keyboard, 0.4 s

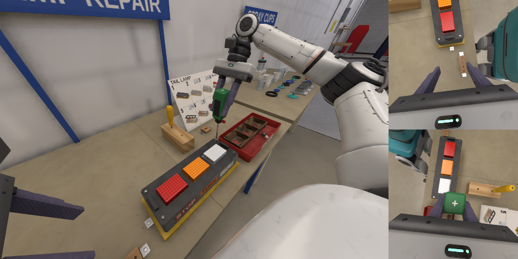R 91 237 427, -27 93 -26, -69 0 73, 42. L -212 294 73, 22 95 20, 69 0 -73, 84. Base. Camera 474, 0 61 80, 100 0 0

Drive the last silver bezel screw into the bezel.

R> f21 x9
